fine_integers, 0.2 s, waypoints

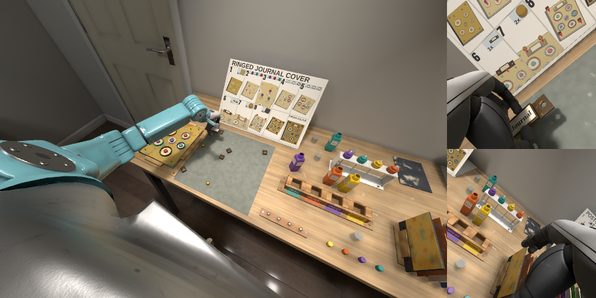R 400 -305 230, 0 0 -100, 100 0 0, 96, tips 15 -12 123, 21 106 124, 4 106 125. L 555 391 48, 0 0 -100, -98 -18 0, 12, tips 18 -28 107, 18 -64 108, 6 -45 63. Base. Head 34 51. Camera 117 42 599, 52 35 -78, 56 -83 0
40010,-30450,22990,-22198,-22210,26,9600,1503,-1200,12308,2122,10562,12425,404,10632,12533,55511,39110,4751,-24162,20046,-53,1179,1793,-2786,10670,1750,-6448,10787,621,-4481,6312,0,0,0,5943,8893

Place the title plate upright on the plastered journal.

39991,-30431,22945,-22204,-22223,14,9600,1500,-1198,12309,2123,10560,12426,403,10630,12534,54105,44439,5731,-23915,20357,-40,0,1807,-3370,10422,1862,-5633,10430,623,-4487,6308,-5,2,0,5937,8893
